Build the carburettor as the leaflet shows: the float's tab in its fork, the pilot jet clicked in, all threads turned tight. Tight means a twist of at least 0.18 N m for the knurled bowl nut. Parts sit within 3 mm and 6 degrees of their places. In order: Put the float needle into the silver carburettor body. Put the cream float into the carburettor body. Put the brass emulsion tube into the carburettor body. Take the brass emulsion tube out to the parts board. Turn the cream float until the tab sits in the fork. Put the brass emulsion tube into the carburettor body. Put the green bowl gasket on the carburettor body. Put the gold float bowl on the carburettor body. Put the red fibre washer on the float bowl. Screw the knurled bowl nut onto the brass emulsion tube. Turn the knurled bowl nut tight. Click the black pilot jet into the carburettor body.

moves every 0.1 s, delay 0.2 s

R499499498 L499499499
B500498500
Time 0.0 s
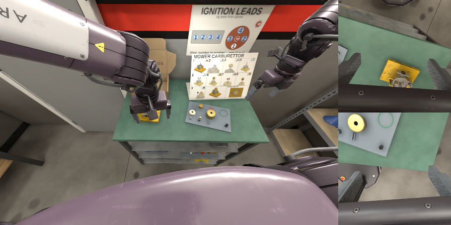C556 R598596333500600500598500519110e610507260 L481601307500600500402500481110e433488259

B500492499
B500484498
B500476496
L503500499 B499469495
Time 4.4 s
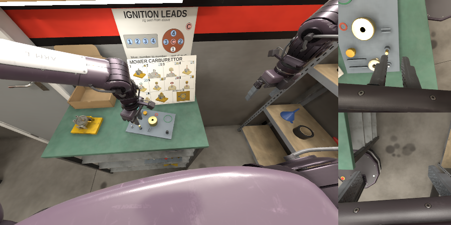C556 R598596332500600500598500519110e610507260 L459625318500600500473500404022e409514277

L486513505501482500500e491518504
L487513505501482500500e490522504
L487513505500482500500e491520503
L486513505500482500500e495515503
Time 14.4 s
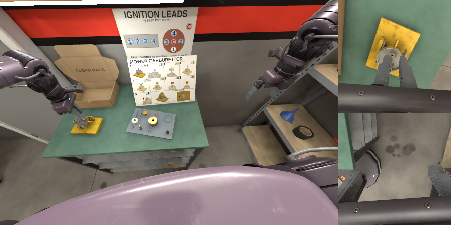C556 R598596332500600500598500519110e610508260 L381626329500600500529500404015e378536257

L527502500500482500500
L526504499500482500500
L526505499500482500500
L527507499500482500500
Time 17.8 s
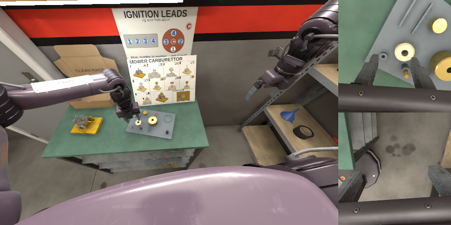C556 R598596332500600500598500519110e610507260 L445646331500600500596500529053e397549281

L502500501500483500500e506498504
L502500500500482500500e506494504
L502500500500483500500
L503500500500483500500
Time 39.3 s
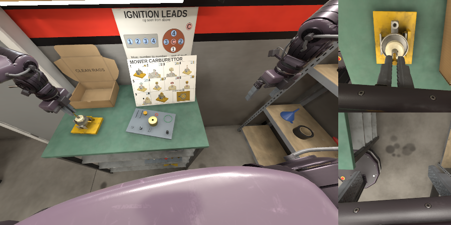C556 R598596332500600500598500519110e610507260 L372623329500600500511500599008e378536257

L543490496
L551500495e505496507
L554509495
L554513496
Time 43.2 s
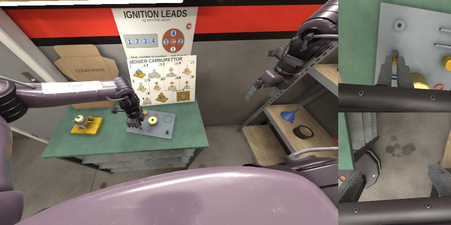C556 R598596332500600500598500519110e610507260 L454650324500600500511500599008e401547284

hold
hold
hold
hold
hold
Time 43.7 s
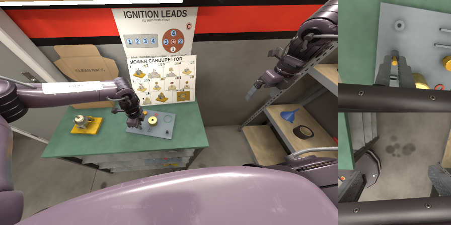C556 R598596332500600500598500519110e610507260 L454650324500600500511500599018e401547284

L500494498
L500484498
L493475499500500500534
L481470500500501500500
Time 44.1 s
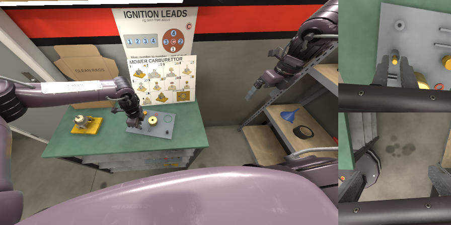C556 R598596332500600500598500519110e610507260 L454649324500600500511500599018e401547284

L467473501500503500500
L454482501500504500500
L447489502500504500500e476492477
L446490503500504500500e480491478
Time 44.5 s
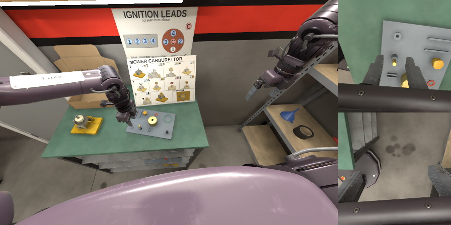C556 R598596332500600500598500519110e610507260 L444637325500600500514500599044e395541279

L447490502500504500500e483492479
L448490502500505500500
L447490502500505500500
L446490502500504500500
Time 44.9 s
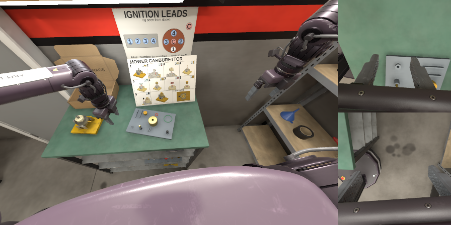C556 R598596332500600500598500519110e610507260 L421633326500600500520500598052e385537268

L447491502500504501500
L449492502500504501500
L452494502500503500500e497497494
L455495502500502500500
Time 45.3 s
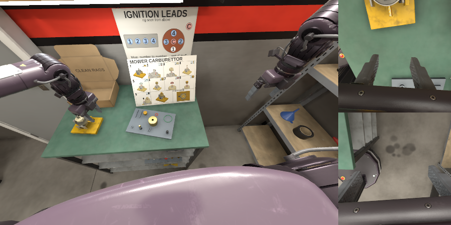C556 R598596332500600500598500519110e610507260 L398629327500600500527500596052e379536260

L460497502
L465500501500501501500
L473500500
L481500499
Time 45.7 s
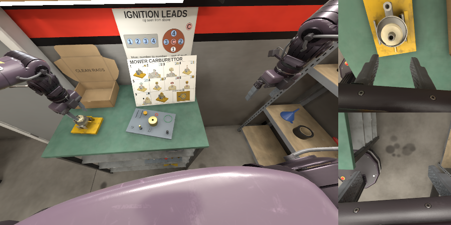C556 R598596332500600500598500519110e610507260 L379628329500600500530500596052e378536257

L488500499
hold
hold
hold
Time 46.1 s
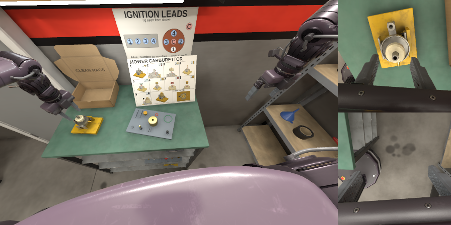C556 R598596332500600500598500519110e610508260 L371628329500600500530500595052e378537258

hold
hold
L501499499
L502499499
hold
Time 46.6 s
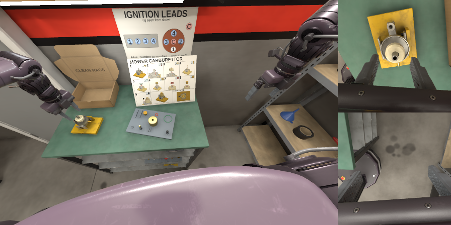C556 R598596332500600500598500519110e610507260 L371628329500600500530500595052e378537258

hold
hold
L500508499
L500516499
L500518499
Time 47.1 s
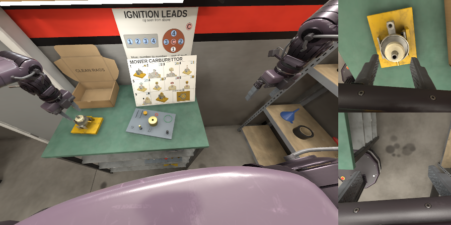C556 R598596332500600500598500519110e610507260 L372628329500600500530500595052e378537258

L500516499
L500513499
L500510499
L500505498
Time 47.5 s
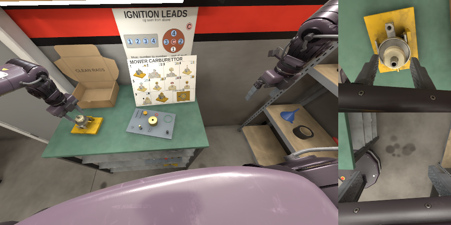C556 R598596332500600500598500519110e610507260 L372635329500600500530501595052e378540259

L500501498
hold
L500499499501500500460
L500499499501500500460
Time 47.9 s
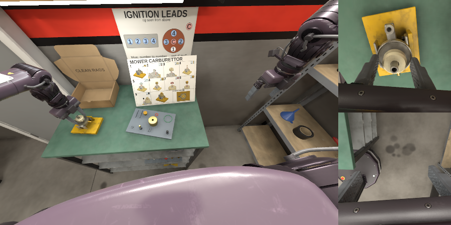C556 R598596332500600500598500519110e610507260 L372638329500600500530500595052e378541260

L500499499500500500460
hold
hold
L500500498500500500460
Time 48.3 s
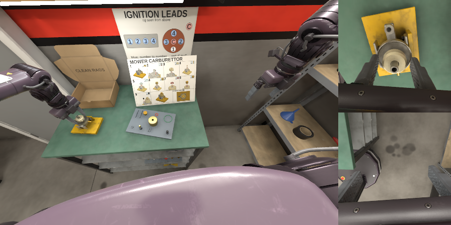C556 R598596332500600500598500519110e610507260 L372638329500600500530500595052e378541259

L500500498500500500490
L500500498500500500490
L500500499500500500490
hold
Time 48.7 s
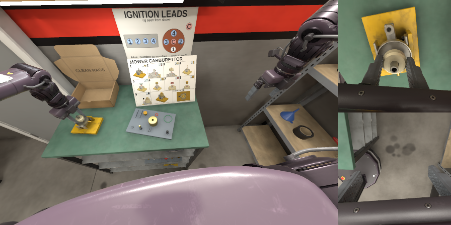C556 R598596332500600500598500519110e610507260 L372638329500600500530500595038e378541259

hold
hold
hold
hold
L500494498
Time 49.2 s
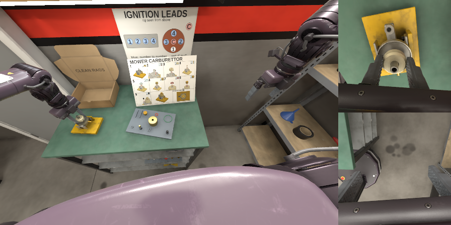C556 R598596332500600500598500519110e610507260 L372638329500600500530500595038e378541260

L500490498500499499500
L500491499500494499500
L500496498500488500500
L500499499500485500500
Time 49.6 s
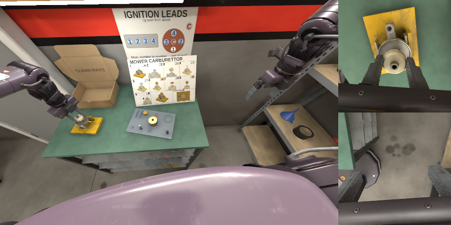C556 R598596332500600500598500519110e610507260 L372636329500600500528500596038e378540259

L500499499500484500500
L500499499500483500500
L500499499500483500500
L500500498500483500500
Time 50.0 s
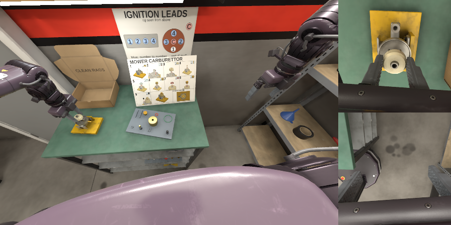C556 R598596332500600500598500519110e610507260 L372635329500600500502500600038e378542259

L500500498500483500500
L500499499500486500500
L500499499500490500500
L501499499500495500500
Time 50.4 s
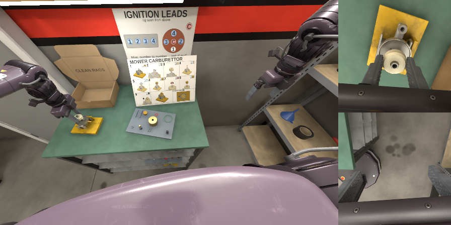C556 R598596332500600500598500519110e610507260 L371635329500600500480500598038e377543258

hold
hold
hold
L500502498500499500500
L500504498500498500500
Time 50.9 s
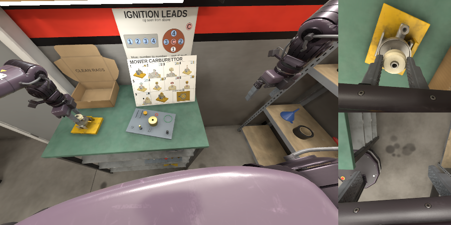C556 R598596332500600500598500519110e610507260 L372635329500600500474500596038e377543258

L500506499
L500506499
hold
hold
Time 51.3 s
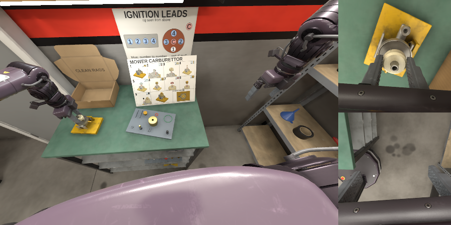C556 R598596332500600500598500519110e610507260 L372637329500600500472501596038e377544259

hold
L500500499501500500510
L500500499
hold
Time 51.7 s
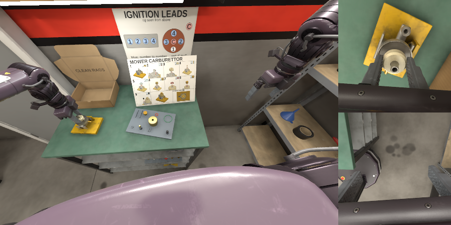C556 R598596332500600500598500519110e610507260 L372638329500600500472500596038e377544259

hold
hold
hold
hold
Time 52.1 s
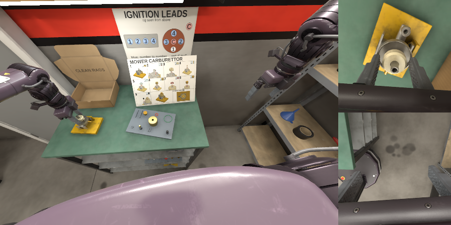C556 R598596332500600500598500519110e610507260 L372638329500600500472500596048e377544258

hold
L500489498
L502478498500500500476
L511471498
L523472497500499500500e502487500
L538483496500497500500e503490502
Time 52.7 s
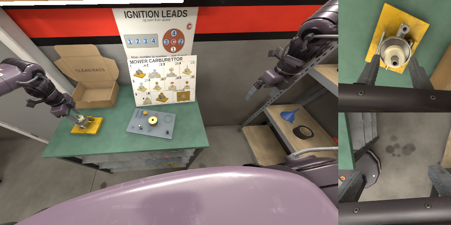C556 R598596332500600500598500519110e610507260 L372632329500600500472500596048e377543257

L549496496500497500500e504496506
L553506496500497500500e507494510
L553511496500497500500
L552513495499497500500
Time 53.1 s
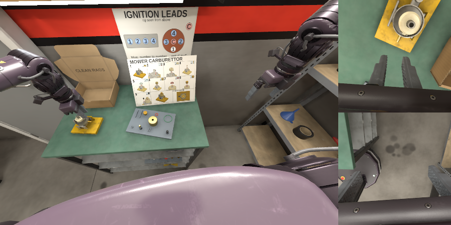C556 R598596333500600500598500519110e610507260 L393627328500600501468499595024e378538258

L551514495500497499500
L551515495500497499500
L551514495500497500500e516506523
L552514496500497500500e520503525
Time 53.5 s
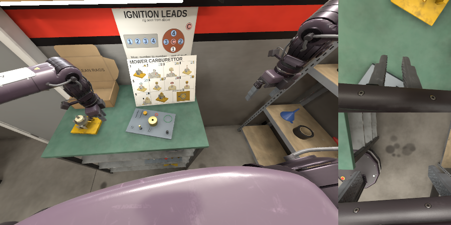C556 R598596332500600500598500519110e610507260 L413633326500600500464500593024e380539263

L551514496500497499500
L549514495500497499500
L545513496500497500500
L539511496500498500500
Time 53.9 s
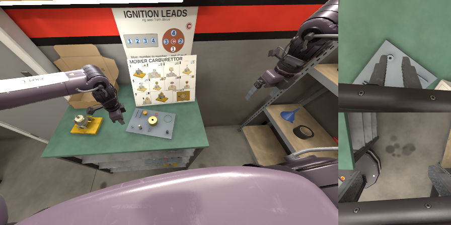C556 R598596332500600500598500519110e610507260 L435639325500600500460500591024e388541273

L531508497501498499500
L522506498
L514504497500499500500
L506501498
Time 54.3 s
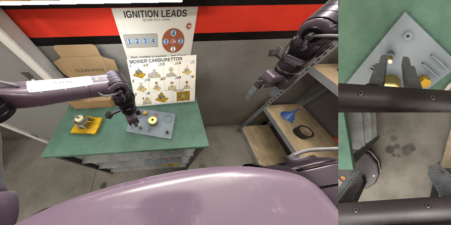C556 R598596332500600500598500519110e610507260 L451644324500600500456500590024e397546281

hold
L499500499
hold
hold
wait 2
